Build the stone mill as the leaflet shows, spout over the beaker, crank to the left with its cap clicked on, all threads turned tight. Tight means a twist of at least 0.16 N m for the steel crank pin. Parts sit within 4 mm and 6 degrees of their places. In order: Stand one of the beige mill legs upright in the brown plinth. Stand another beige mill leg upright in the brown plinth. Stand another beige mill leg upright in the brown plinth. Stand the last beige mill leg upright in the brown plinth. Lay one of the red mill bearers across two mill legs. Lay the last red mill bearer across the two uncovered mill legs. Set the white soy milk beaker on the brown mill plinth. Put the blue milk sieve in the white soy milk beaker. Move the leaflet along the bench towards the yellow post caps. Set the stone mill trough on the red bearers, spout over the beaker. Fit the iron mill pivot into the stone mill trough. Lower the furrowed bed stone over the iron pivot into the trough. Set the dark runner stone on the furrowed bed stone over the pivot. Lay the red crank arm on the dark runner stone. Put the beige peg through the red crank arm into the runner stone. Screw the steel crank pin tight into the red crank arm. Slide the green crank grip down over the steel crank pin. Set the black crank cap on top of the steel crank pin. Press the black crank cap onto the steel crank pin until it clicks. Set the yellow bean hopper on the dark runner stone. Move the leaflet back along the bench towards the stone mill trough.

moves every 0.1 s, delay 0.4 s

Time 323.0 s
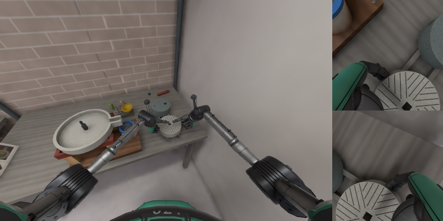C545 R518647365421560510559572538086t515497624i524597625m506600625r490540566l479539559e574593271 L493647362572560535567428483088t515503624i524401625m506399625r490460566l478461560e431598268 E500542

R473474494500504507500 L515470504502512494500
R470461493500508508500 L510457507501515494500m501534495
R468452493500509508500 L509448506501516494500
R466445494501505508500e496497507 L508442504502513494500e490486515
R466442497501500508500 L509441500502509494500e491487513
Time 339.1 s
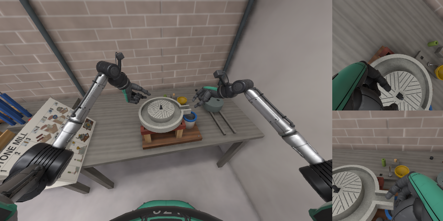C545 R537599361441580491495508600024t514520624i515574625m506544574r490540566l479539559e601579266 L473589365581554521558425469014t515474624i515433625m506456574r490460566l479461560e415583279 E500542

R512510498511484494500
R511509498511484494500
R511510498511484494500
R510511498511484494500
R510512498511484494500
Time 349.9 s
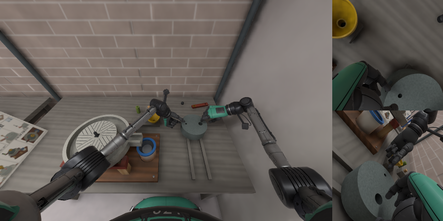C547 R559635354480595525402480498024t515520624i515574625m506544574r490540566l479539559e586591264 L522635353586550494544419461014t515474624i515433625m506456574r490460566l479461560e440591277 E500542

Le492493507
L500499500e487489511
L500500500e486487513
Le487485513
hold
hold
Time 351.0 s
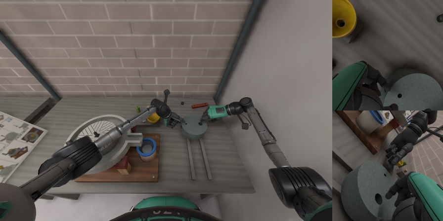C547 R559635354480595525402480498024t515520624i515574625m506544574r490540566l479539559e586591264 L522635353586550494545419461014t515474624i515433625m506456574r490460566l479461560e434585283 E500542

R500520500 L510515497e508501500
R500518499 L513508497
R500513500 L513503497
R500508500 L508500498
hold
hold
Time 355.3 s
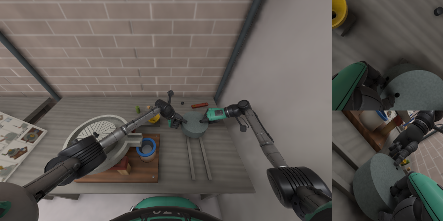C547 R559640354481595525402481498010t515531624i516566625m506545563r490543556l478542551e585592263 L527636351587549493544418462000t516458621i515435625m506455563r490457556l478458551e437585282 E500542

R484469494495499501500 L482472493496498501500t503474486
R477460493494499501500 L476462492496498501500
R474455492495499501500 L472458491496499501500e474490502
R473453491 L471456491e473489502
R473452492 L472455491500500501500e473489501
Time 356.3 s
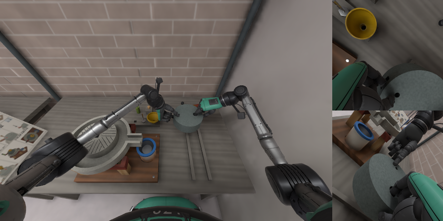C547 R544618350481597516402481498010t514531624i516566625m506545563r490543556l478542551e585591265 L512613347587549492545416470000t516458621i515435625m506455563r490457556l478458551e424581282 E500542

R474452491 L473456492e481485500
R475454491 L474457492e483485500
R478459492 L477462492501499501500e486487500
R482465494 L481468493e489489500
R488474495 L487478495e493492501
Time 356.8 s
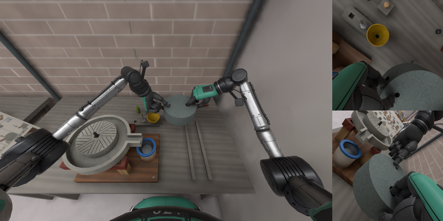C547 R531597347481597516402481497009t514531624i515566625m506545563r490543556l478542551e582589269 L499593344587549492545416470000t516458621i515435625m506455563r490457556l478458551e413576282 E500542

L493487497e497495501
Le499498501
hold
hold
hold
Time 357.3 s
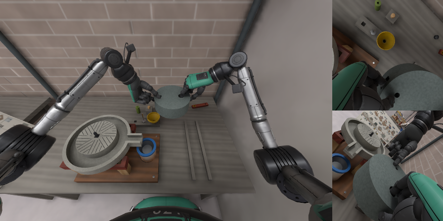C547 R522583345481597517402481497010t514531624i515566625m506545563r490543556l478542551e579586276 L490579343587549493545416470000t515458621i515435625m506455563r490457556l478458551e406570282 E500542

hold
R500492496
R500491496
R500491496 Lt503476488i509541477
hold
hold
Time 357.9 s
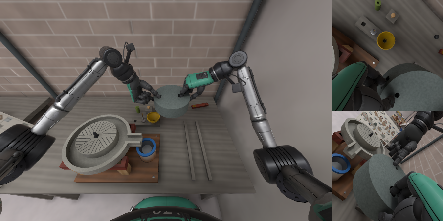C547 R522583345481597517402481497010t514531624i515566625m506545563r490543556l478542551e579585276 L490579342587549493545416470000t515458621i515435625m506455563r490457556l478458551e406570282 E500542

hold
B498504500
B496510500
B493517500
L496496496501500501500 B490523500
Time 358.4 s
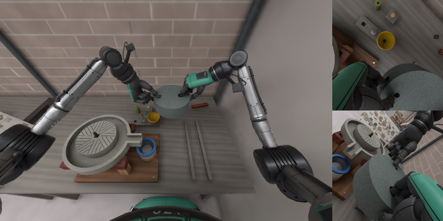C547 R521583345481597517402481497010t514531624i515566625m506545563r490543556l478542551e579585276 L490579342587549493545416470000t515459622i515435625m506455563r490457556l478458551e406570282 E500542

B486530500
R498492495 B484535500
B482540501
B481544501
B479548501
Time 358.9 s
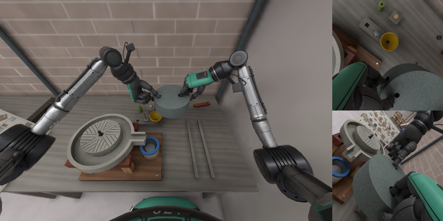C547 R521583345481597516402481498010t514531624i515566625m506545563r490543556l478542551e578585276 L490579342587549492545416470000t515459622i515435625m506455563r490457556l478458551e405570281 E500542

B478551500
B476553500
B476553500
B476553501
B477552501
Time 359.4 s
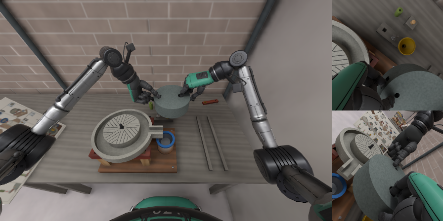C547 R521583345481597517402481498010t514531624i515566625m506545563r490543556l478542551e578585276 L490579342587549492545416470000t515459622i515435625m506455563r490457556l478458551e406570282 E500542

B478551500
Lt503477489i509542476 B479547500
B481544500
B483539501
B485535500
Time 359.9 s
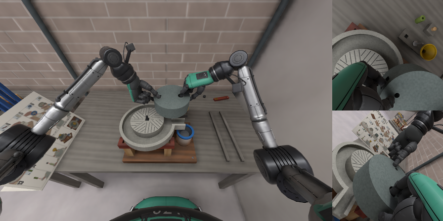C547 R521583345481597517402481497010t514531624i515566625m506545563r490543556l478542551e579585276 L490579343587549492545416470000t515459622i515435625m506455563r490457556l478458551e406570282 E500542

B487529500
B490523500
B493516501
B496509500
hold
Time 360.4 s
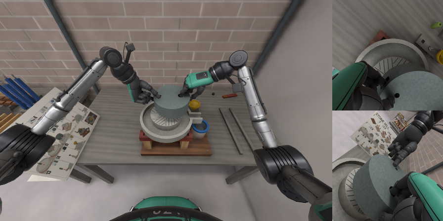C547 R522583345481597517402481497010t514531624i515566625m506545563r490543556l478542551e579585276 L490579343587549492545416470000t515459622i515435625m506455563r490457556l478458551e407570282 E500542

hold
hold
hold
hold
hold
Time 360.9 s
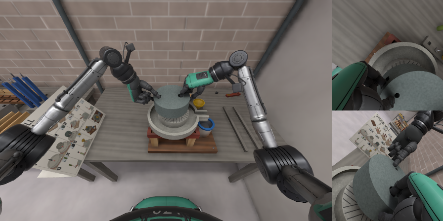C547 R522583345481597517402481497010t514531624i515566625m506545563r490543556l478542551e579585276 L490579343587549492545416470000t515459622i515435625m506455563r490457556l478458551e407570282 E500542

hold
hold
hold
R505495500499500502500 L503497501499500501500
R508497503498500502500 L507498503498500502500
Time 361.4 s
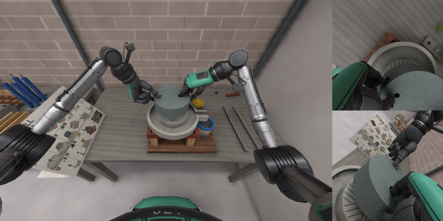C547 R522583345481597517402481498010t514531624i515566625m506545563r490543556l478542551e579585276 L490579342587549492545416470000t515459622i515435625m506455563r490457556l478458551e406570282 E500542

R509501504497500502500 L508501504498500503500
R507502503 L506503503
R503499500 L502502501500499502500
R501495498500500501500 L500498498
hold
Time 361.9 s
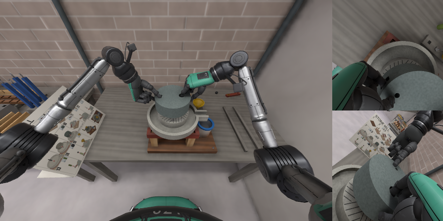C547 R523584346480597515402480498010t514531624i515566625m506545563r490543556l478542551e579585276 L491579344587549491545415472000t515459622i515435625m506455563r490457556l478458551e408570283 E500542

R500492496
hold
hold
hold
R500495497 L499498497
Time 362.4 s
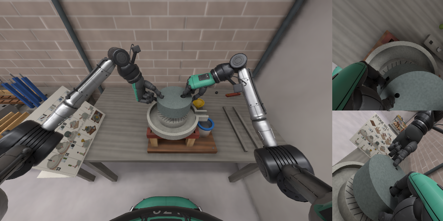C547 R524586347479597513402479498010t514531624i515566625m506545563r490543556l478542551e579585276 L493581345586550491547415474000t515459622i515435625m506455563r490457556l478458551e410570284 E500542

R500497497 L498501497
R500499497 L498502497
R500499497 L499502497
R500499496 L499502498502500501500
R500499496 L499503497
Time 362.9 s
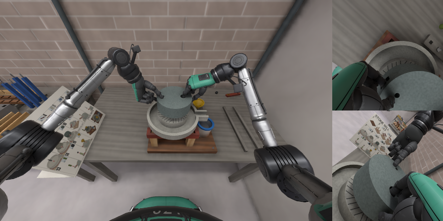C547 R524586347479597513402479498010t514531624i515566625m506545563r490543556l478542551e579585276 L493581345586550491547416474000t515459622i515435625m506455563r490457556l478458551e410570284 E500542

R500499497 L499502497
R500498497 L499502497
R500498497 L499502498
R500499497 L499503498
R500499497 L499502498
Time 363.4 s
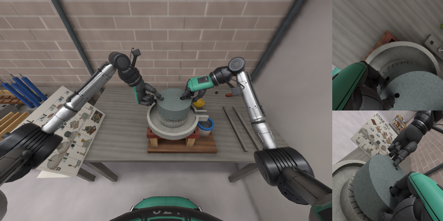C547 R524589347479597513402479498010t514531624i515566625m506545563r490543556l478542551e579586275 L493585345586550491546416473000t515459622i515435625m506455563r490457556l478458551e409571283 E500542

R500499497 L499502497
R500499497 L499502497
R500499497 L499502497
R500499497 L499502497
R501498497 L499502497
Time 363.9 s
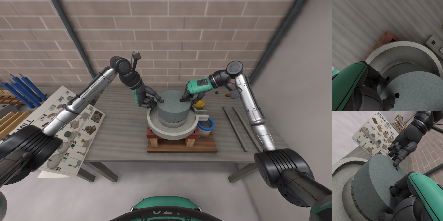C547 R524593347479597513402479498010t514531624i515566625m506545563r490543556l478542551e579587274 L493588345586550491546416473000t515459622i515435625m506455563r490457556l478458551e409572282 E500542

R501499497 L499502497
R501500497 L500503498
R500502497 L500505498i509543474
R500502497500500500500 L500505498
R501494499 L500496499500500501500t502474487i509541474
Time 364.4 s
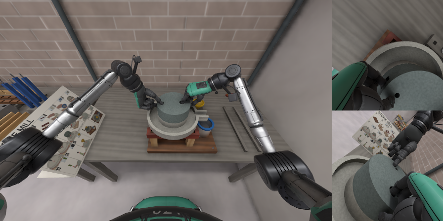C547 R524595347479597513402479498010t514531624i515566625m506545563r490543556l478542551e579588273 L493591345586550491546416473000t515459622i515435625m506455563r490457556l478458551e409573281 E500542

R500494499
Lt501473487i509540475
hold
hold
hold
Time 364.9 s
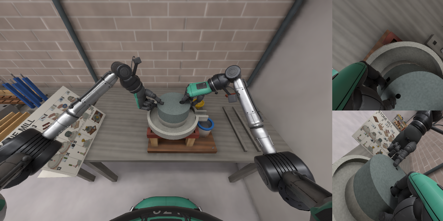C547 R524596348479597514402479498009t513531624i515567625m506545563r490543556l478542551e579588273 L492591345586550492546416472000t517461622i516438624m506455563r490457556l478458551e409574282 E500542

R501493498 L499496498
Lt502475488
hold
hold
hold
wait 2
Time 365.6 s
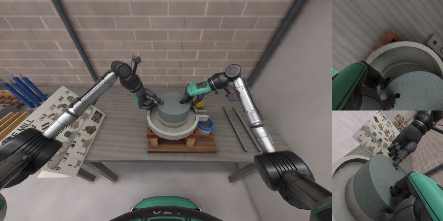C547 R524595347479597513402479498009t514531624i515566625m506545563r490543556l478542551e579588273 L492591345586549491546415473000t516460622i515437624m506455563r490457556l478458551e409574281 E500542

hold
R500494497t505532486i506467485 Lt501480491i507535482
R499499497t502513496i502487496 L500499498500500501500t500492497i502514495
Rt500499500i500501500 Lt500501500i500499500
R500499497500500500500 Lt500501500i500499500
R500499498t500499500i500502500 L500500499t500502500i500499500
Rt501499500i500502500 L500501500500500500500t500503500i500500499
R500500499t501495500i500505500m500500501r500500501l500500501 Lt500503500
R500498499500500500500t501490500i500507500m500499505r500500503l501498503 L498500500501500500500t500503500i500499500
R500489499503501500500t501492500i500505500m500500506r500499503l501497504 L495500501503501500500
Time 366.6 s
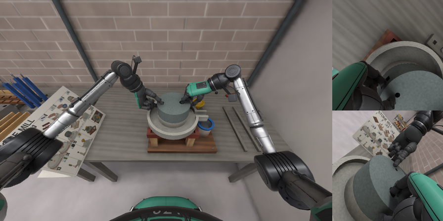C547 R524595348479597514402479498014t514528624i515568625m506545563r490543556l478542551e579588273 L492591346586550491546415473002t516461622i515433625m506455563r490457556l478458551e409574282 E500542

R500480499506501500500t501496500i500501500m500500506r500498507l500499503 L490499502506501500500t500501500
R499473499509502499500i500498500m500500506l500499502 L485494502508502500500t499506501m500501505r500501502l500501501
R499473498509502499500t500501500m500499505r500500504l500500502 L481486503509502500500t499507502i500501501m500501506r500502506l500502505
R500481499506501500500m500500502r500500502 L482475503i500502500m500500506l500502504
Rm500500502r500500502l500500502 L484468503t500504501m500500505
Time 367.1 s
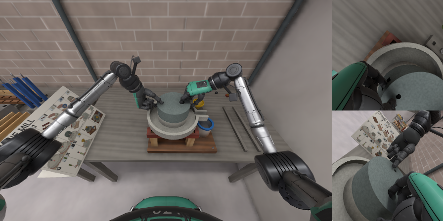C547 R524594347479597515402479498024t515520624i515575625m506544567r490542559l479540553e579588273 L492591346586550491545416471006t516465622i515432625m506455563r490457556l478458551e408574282 E500542

L488468503501500500500i500501500m500500505r500500502l501501503
Rl500500502 L490474503m500501504r500500502l501501503
Rm500500501 L495485501t500501500m500500502
Rl501500502 Lm500500502r500500502l500500502
Lr500500502
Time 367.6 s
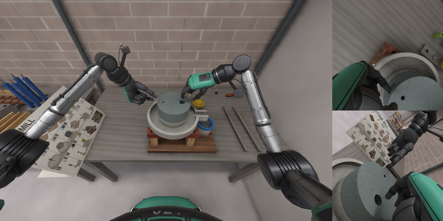C547 R524584348480594526402480498023t515520624i515573625m506544573r490540565l478539557e581587274 L483581348586550495545419462012t515472624i515433625m507456570r490459562l478460555e403571280 E500542

L500500500
Ll500500501
Lr500501501
hold
R500500501
R500501502
hold
